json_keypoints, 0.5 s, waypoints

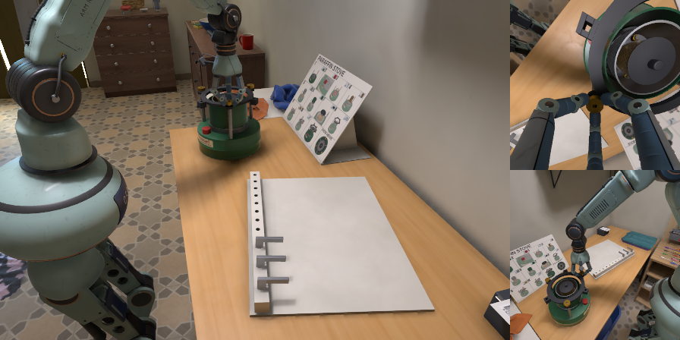R 439 242 220, 0 0 -100, 95 31 0, 20, tips 0 -18 145, 15 9 146, -16 9 145. Base. Camera 239 -846 644, 21 82 -53, 97 -26 -1
{"arm": {"points": [438.7, 242.1, 339.7, 420.1, 235.6, 219.6, 458.4, 248.2, 219.8], "thumb": [0.0, -18.2, 145.5], "index": [15.2, 9.2, 145.7], "middle": [-15.9, 9.5, 145.4]}, "base": [0.0, 0.0, 0.000]}

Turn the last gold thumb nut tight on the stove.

{"arm": {"points": [438.4, 241.3, 340.1, 429.1, 249.8, 220.0, 448.5, 232.7, 220.1], "thumb": [0.0, -5.2, 139.4], "index": [-1.7, -1.8, 135.7], "middle": [0.8, -1.8, 135.4]}, "base": [0.0, -0.4, 0.000]}
